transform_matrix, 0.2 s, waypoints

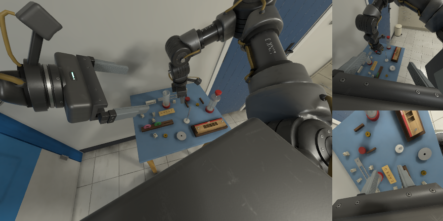R 466 -328 203, 2 -22 -98, -90 43 -12, 50. L 325 -58 498, 15 -86 -50, -97 -2 -25, 110. Camera 115 -35 672, 53 -29 -80, -47 -88 0
right matrix: -0.442 -0.897 0.024 0.466 -0.878 0.427 -0.216 -0.328 0.184 -0.117 -0.976 0.203; gripper: 0.050
left matrix: -0.201 -0.968 0.149 0.325 -0.518 -0.024 -0.855 -0.058 0.832 -0.249 -0.496 0.498; gripper: 0.110

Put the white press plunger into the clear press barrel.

right matrix: -0.099 -0.995 0.027 0.426 -0.959 0.088 -0.270 -0.337 0.266 -0.053 -0.963 0.203; gripper: 0.043
left matrix: -0.201 -0.968 0.150 0.326 -0.518 -0.025 -0.855 -0.058 0.831 -0.249 -0.497 0.498
